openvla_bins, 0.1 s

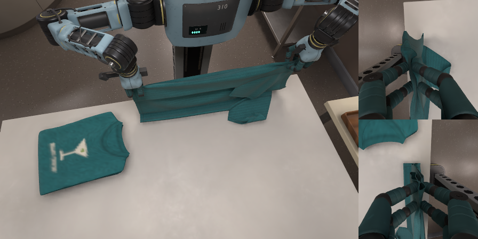R -155 -112 732, -2 26 96, -17 -95 26, 1, tips 18 -5 127, 19 12 128, -19 10 127, -19 -7 127. L 430 -209 772, -2 27 96, 17 95 -26, 0, tips 19 -4 128, 19 -20 130, -19 -13 128, -19 6 126. Base. Camera 852, -1 -41 -91

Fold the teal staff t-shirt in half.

128 125 126 128 128 128 0 128 128 128 128 128 128 128 128 128 128 128 128 127 125 126 128 128 128 0 128 128 128 128 128 128 128 128 128 128 128 128 128 128 128
